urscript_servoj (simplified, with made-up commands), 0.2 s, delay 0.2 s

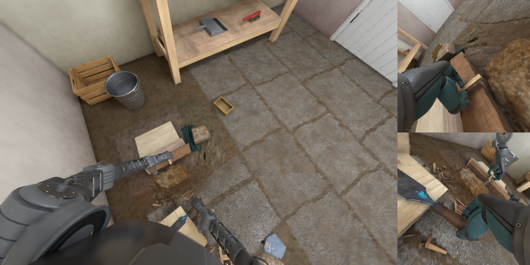R joints -5 14 -74 53 -31 -5 33, 79 -23 70, -3 -6 -100, 33 94 -7, 24, tips 15 24 125, 22 63 126, 4 63 125, -13 64 122. L joints 2 31 -59 43 33 15 -6, 286 332 76, 10 13 -99, -81 58 0, 1, tips 18 -34 106, 18 -57 108, 7 -44 69, -10 -40 60. Torso joints 17. Base. Camera 211 23 1155, 33 15 -93, 42 -91 0
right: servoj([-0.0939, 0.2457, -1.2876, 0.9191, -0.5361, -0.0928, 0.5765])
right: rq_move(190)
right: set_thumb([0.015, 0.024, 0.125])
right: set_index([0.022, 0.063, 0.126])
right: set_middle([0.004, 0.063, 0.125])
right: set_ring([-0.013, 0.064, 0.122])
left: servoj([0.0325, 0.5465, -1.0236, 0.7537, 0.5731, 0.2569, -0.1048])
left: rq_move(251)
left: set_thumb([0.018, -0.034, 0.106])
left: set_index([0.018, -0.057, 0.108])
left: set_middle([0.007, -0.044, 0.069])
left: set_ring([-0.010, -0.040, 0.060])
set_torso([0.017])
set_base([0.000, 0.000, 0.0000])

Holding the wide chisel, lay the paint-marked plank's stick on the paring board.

right: servoj([-0.0926, 0.2498, -1.2899, 0.9242, -0.5340, -0.0954, 0.5771])
right: rq_move(230)
right: set_thumb([0.016, 0.037, 0.122])
right: set_index([0.021, 0.056, 0.124])
right: set_middle([0.004, 0.060, 0.124])
right: set_ring([-0.013, 0.062, 0.121])
left: servoj([-0.1273, 0.6613, -0.8138, 1.0751, 0.5986, 0.0932, -0.2313])
left: rq_move(255)
left: set_thumb([0.018, -0.039, 0.104])
left: set_index([0.020, -0.050, 0.105])
left: set_middle([0.007, -0.044, 0.065])
left: set_ring([-0.010, -0.041, 0.058])
